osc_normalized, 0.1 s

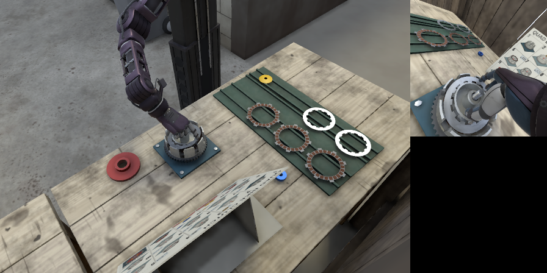R 298 -529 97, -3 15 -99, 99 14 -1, 40, tips 13 9 104, 18 89 104, 5 34 54, -8 32 50, -18 32 46. Base. Camera 747 -906 792, -43 46 -78, 77 63 -5

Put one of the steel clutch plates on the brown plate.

[0.003, 0.001, -0.003, 0.000, 0.000, 0.000, 0.10, 0.000, 0.000, 0.000, 0.000, 0.000, 0.000, 0.000, 0.000, 0.000, 0.000, 0.000, 0.000, 0.000, 0.000, 0.000, 0.000, 0.000, 0.000]
